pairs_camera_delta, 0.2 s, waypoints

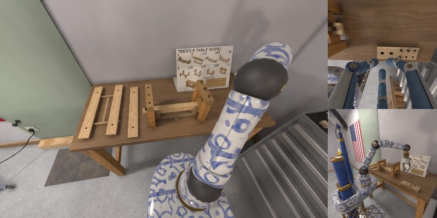R 428 -53 655, -1 64 77, 94 27 -22, 23, tips 0 -19 146, 17 10 147, -17 10 147. Base. Camera 642, 0 -63 -77

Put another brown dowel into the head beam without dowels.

position x=+29 y=+15 z=+19 rotation rx=+0.0 ry=+2.6 rz=+2.4 grip=-1 thumb thumb_x=+0 thumb_y=+0 thumb_z=+0 index index_x=+0 index_y=+0 index_z=+0 middle middle_x=+0 middle_y=+0 middle_z=+0 | base forward=+0 left=+0 turn_left=+0.0
